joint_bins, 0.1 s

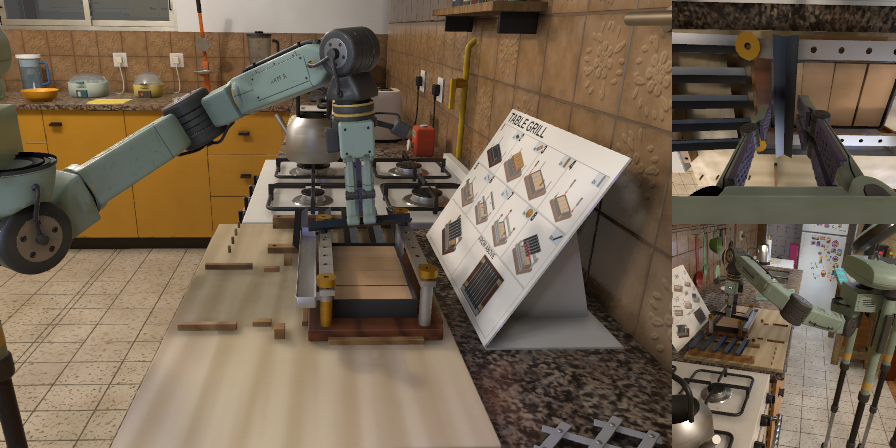R joints -43 109 69 90 -106 -106 139, 741 -50 122, 9 -2 -100, -21 -98 0, 33. Torso joints 579. Base. Camera 481 -860 401, 25 91 -34, 97 -26 1

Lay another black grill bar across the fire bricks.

123 132 127 128 125 126 110 70 127 128 128 128
